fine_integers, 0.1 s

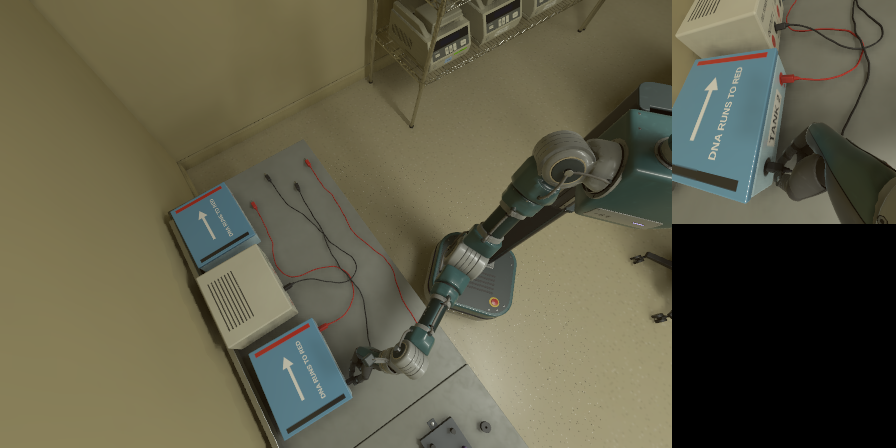R 628 -458 45, 76 -21 -61, -60 -58 -55, 1, tips 14 35 124, 16 58 125, 6 45 63, -10 43 56, -22 42 51. Base. Camera 574 -481 1077, -35 -16 -92, -31 95 -5
62798,-45811,4498,-22953,13032,-12580,101,1351,3516,12355,1598,5771,12526,640,4465,6287,-981,4291,5571,-2196,4207,5078,0,0,0

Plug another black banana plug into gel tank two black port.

63297,-46153,4614,-23814,12981,-12656,48,2080,6013,11276,2078,3195,11337,635,4460,6291,-989,4308,5538,-2143,4164,5087,0,0,0
